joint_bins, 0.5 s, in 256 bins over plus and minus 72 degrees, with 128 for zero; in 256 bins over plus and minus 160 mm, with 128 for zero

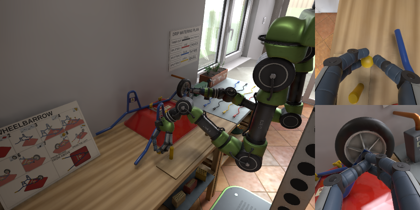R joints -14 -15 122 -120 25 -124, 574 -92 177, 98 -3 -20, -9 -94 -33, 0, tips 0 -3 143, 12 4 146, -12 5 146. L joints 13 -6 130 -18 -84 148, 414 416 100, -14 56 -82, 99 1 -15, 12, tips 0 18 145, 12 -6 146, -12 -16 146. Torso joints 548. Base. Camera -59 967 730, 58 -66 -48, -75 -66 1

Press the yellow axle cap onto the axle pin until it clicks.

128 128 128 128 128 128 0 128 128 128 128 128 128 128 128 128 124 138 141 153 133 96 0 128 128 128 128 128 128 128 128 128 128 128 128 128
